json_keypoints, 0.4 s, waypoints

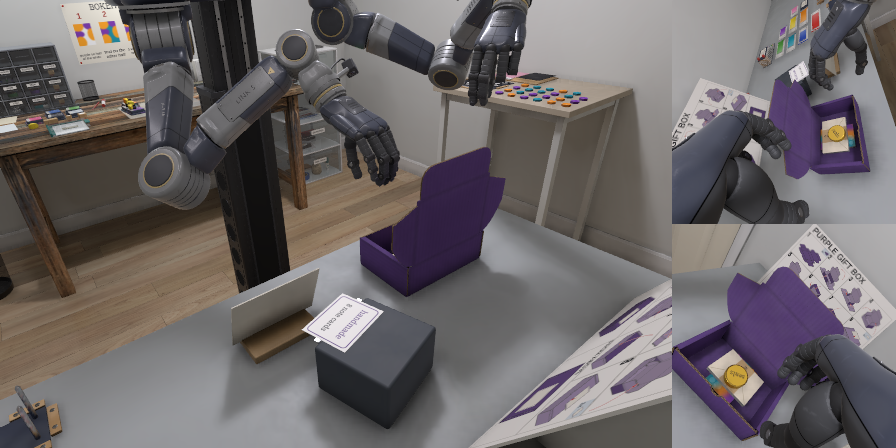R 483 -16 174, 14 3 -99, 96 25 14, 50, tips 15 14 124, 21 79 126, 4 79 125, -12 80 122, -27 82 109. L 534 203 280, 3 -5 -100, -42 91 -6, 56, tips 15 -11 125, 23 -83 126, 6 -81 125, -10 -39 68, -21 -39 60. Base. Camera 1013 -469 473, -71 50 -50, 59 80 -5
{"right": {"points": [466.3, -20.5, 292.5, 449.1, -25.2, 168.8, 516.1, -7.7, 178.6], "thumb": [15.2, 14.3, 124.5], "index": [20.9, 79.1, 125.6], "middle": [4.2, 79.3, 125.5], "ring": [-12.4, 79.9, 121.5], "little": [-27.1, 81.8, 109.5]}, "left": {"points": [530.6, 209.1, 400.3, 518.3, 237.3, 278.3, 549.7, 168.6, 282.7], "thumb": [14.9, -11.4, 124.8], "index": [23.5, -83.2, 126.3], "middle": [6.4, -81.0, 125.4], "ring": [-10.1, -39.5, 68.1], "little": [-21.2, -38.6, 60.3]}, "base": [0.0, 0.0, 0.000]}

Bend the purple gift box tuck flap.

{"right": {"points": [467.1, -20.7, 293.1, 450.0, -25.8, 169.5, 516.2, -7.6, 179.0], "thumb": [15.4, 13.8, 124.7], "index": [21.0, 79.0, 125.6], "middle": [4.3, 79.2, 125.5], "ring": [-12.4, 79.8, 121.5], "little": [-27.1, 81.6, 109.5]}, "left": {"points": [530.4, 209.2, 400.3, 510.4, 255.9, 277.0, 557.5, 150.1, 283.9], "thumb": [14.9, 12.5, 123.2], "index": [20.6, -105.5, 124.7], "middle": [4.3, -106.3, 125.7], "ring": [-12.2, -102.8, 122.1], "little": [-29.0, -100.1, 104.8]}, "base": [0.1, -0.4, 0.000]}
